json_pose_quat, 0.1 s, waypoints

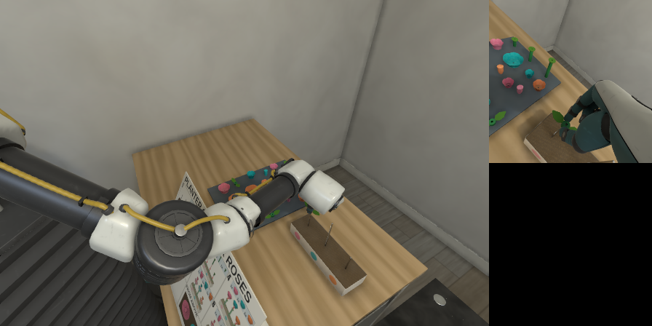R 409 -646 144, 9 19 -98, 93 -37 1, 2, tips 15 34 124, 16 58 126, 6 43 72, -10 41 64, -21 39 58. Base. Camera -77 -642 697, 71 31 -63, 36 -93 -5
{"arm": {"position": [0.409, -0.646, 0.144], "rotation": [0.056, -0.824, -0.557, -0.090], "gripper": 0.002, "thumb": [0.015, 0.034, 0.124], "index": [0.016, 0.058, 0.126], "middle": [0.006, 0.043, 0.072], "ring": [-0.010, 0.041, 0.064], "little": [-0.021, 0.039, 0.058]}, "base": [0.000, 0.000, 0.000]}

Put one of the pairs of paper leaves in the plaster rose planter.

{"arm": {"gripper": 0.000, "thumb": [0.015, 0.035, 0.124], "index": [0.016, 0.056, 0.125]}}
